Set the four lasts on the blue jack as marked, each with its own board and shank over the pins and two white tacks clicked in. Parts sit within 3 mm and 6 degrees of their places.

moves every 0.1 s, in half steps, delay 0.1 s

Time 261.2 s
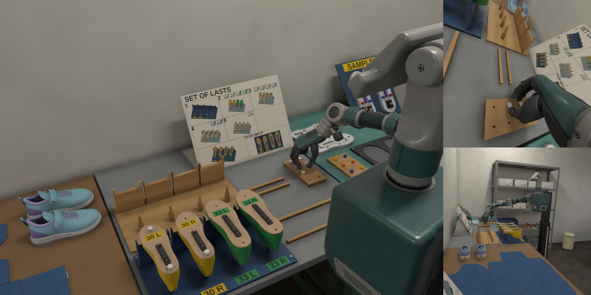C533 R571714545501600499400501509019t515530625i524564625m506564625r490540566l478540559e643647481

hold
hold
R500514498
R501530498
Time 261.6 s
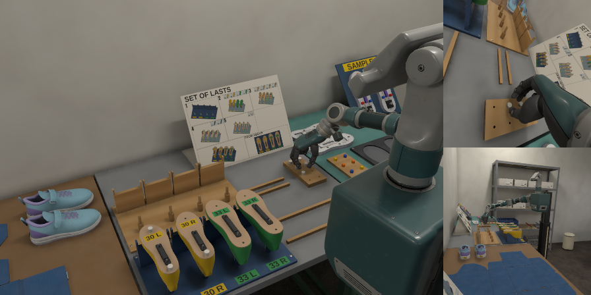C533 R571714545501600499401501510019t515530625i524564625m506564625r490540566l478540559e643647481

R499532496
R499524496
R501514496
R500504498
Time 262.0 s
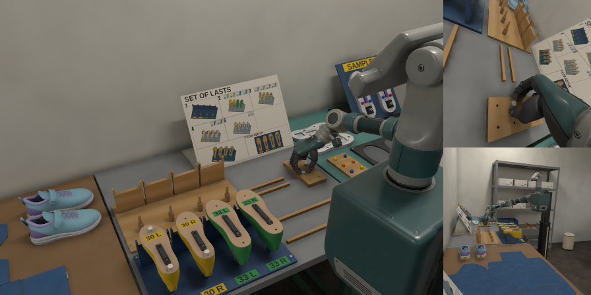C533 R572721545501600499401501510019t515530625i524564625m506564625r490540566l478540559e641650481

R500500498502498500500
hold
Rt499500499
Rt499504499i500497500m500497500
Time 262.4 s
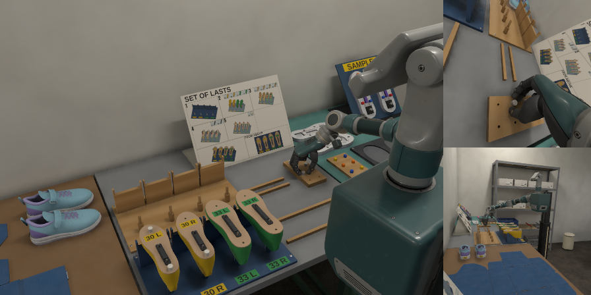C533 R572721545501600500400501509019t516530625i524564625m506564625r490540566l478540559e641651481

Rt499506500i500495500m500495500
Rt500504500i500495500m500495500
Rt500504500i500494500m500495500
Rt500504500i500494500m500495500
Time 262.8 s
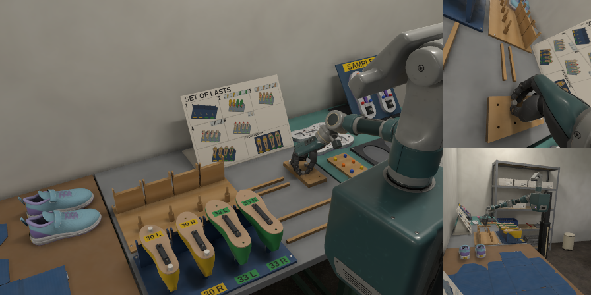C533 R571721545501600500400501509010t515535624i524560626m506559625r490540566l478540559e641651481

Rt500504500i499494500m500495500
Rt500501499i499497499m500499499
R501502496500500500500t501505498i499496498m500498498r500500499
Rt501510497i499495498m500497498r500500497l501500498
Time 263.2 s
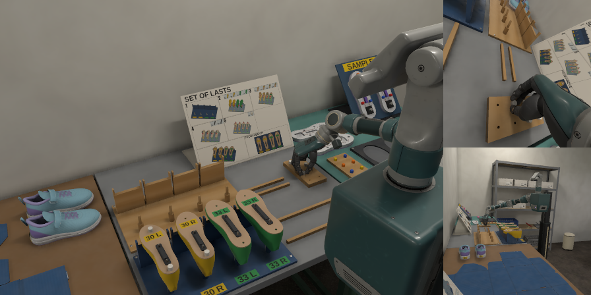C533 R571721545500600500400500509007t515535625i524556626m506556625r490540566l478540559e641651481

Rt501513496i499494498m500495498
Rr500500497l501500497
Ri498493498r500500497
Rr500500497l500500498
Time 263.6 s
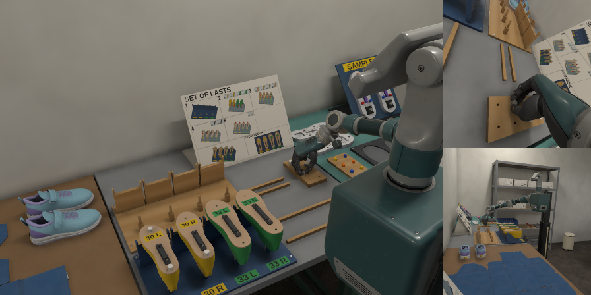C533 R571721545500600500400500509005t515537624i524556626m506556625r490540563l479540557e641651481

Rr500500497l500500498
hold
R500500498r500501497l500501498
R500488498
R499474494r500501498l500501498
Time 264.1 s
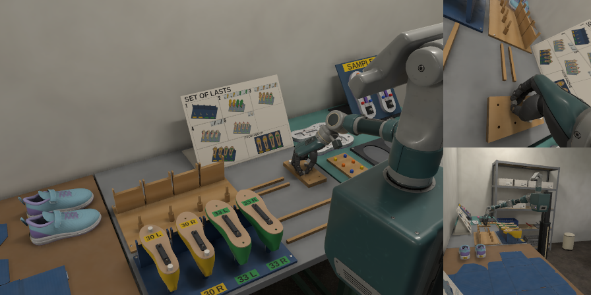C533 R571721545500600500400500509005t515537624i524556626m506556625r490540559l479540554e641651481

R486458485e511478501
R471448475500498500500e507472504
R450446457500496500500t502511497r500501499l500501499
R433448441500494500500
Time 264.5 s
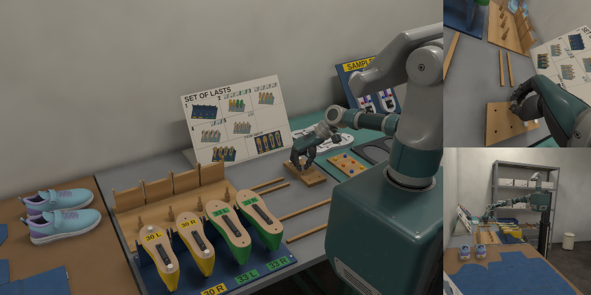C533 R569713542500600500400500509005t515537624i524556626m506556625r490541557l478541552e643646481

R425454435500494500500
R423458433498494500500r499502499
R422462431498494500500
R420462432500494502500
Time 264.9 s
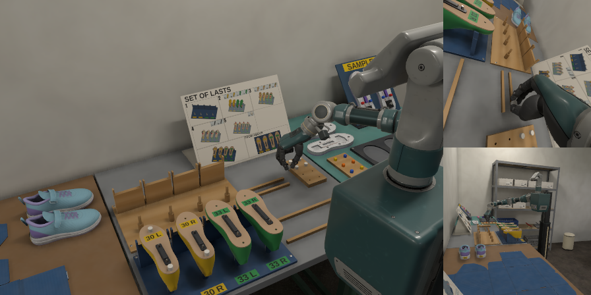C533 R553703529500600500400500504005t515537624i524556626m506556625r490542556l478542551e642644482

R420466430500494502500e469490514
R420468430500494500500
R420470430500492500500
R420472430499492502500
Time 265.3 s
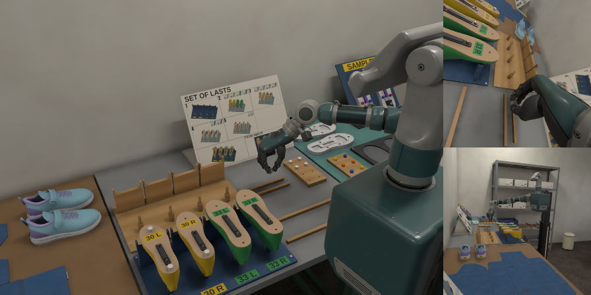C533 R536696515500600500400500500005t515537624i524556626m506556625r490543556l478542551e635642485

R420472430499494502500
R420474430500494500500e438494514
R417478428500494500500e433490513
R417478428500494502500
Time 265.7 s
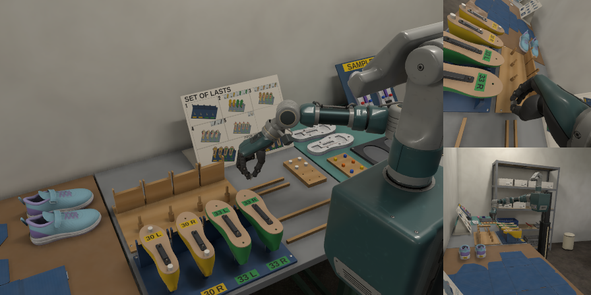C533 R518690500499600499400499495005t515537624i524556626m506556625r490543556l478542551e623641489

R419480428500492502500
R419480428500492500500
R418484430500494500500
R417488428500494502500e414494493
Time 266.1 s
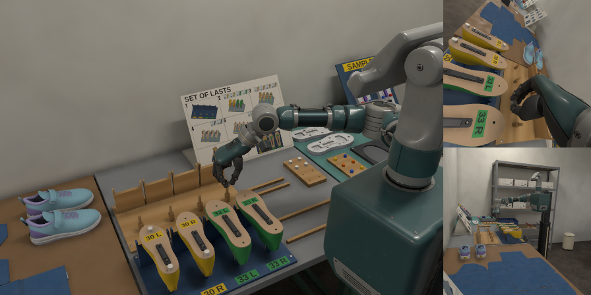C533 R500686485499600499401499489005t515537624i524556626m506556625r490543556l478542551e607640490

R417492428500494502500
R417498428500494502500
R423510433500494500500
R433520441500494500500
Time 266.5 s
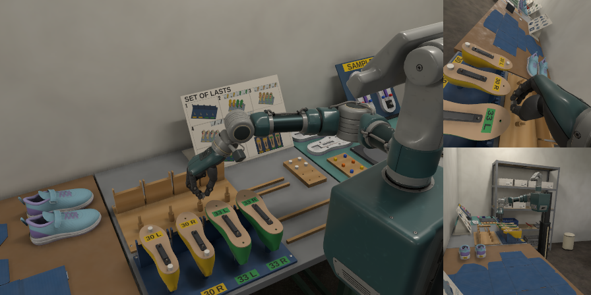C533 R482684470499600499401498485005t515537624i524556626m506556625r490543556l478542551e588640487

R457528460
R480530478
R496520493500500502500
R499506496
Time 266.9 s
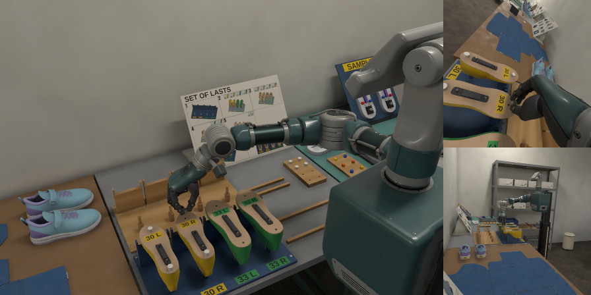C533 R472690461499600499402499482005t515537624i524557626m506556625r490543556l478542551e577643483

hold
hold
hold
R500502498
R500504498
